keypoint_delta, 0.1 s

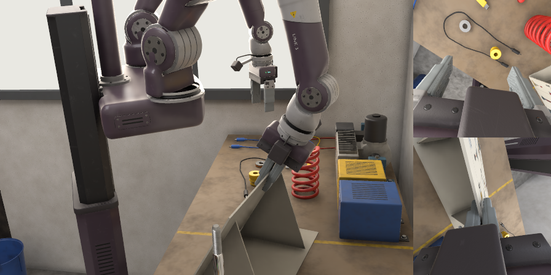R 91 432 881, -42 88 22, -78 -48 41, 7. L 146 426 1420, 0 100 0, 28 0 -96, 94. Base. Camera 1450, -2 35 94, 100 7 0

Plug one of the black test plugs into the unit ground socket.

R496494498497498502509506496 L500500500 B500500500
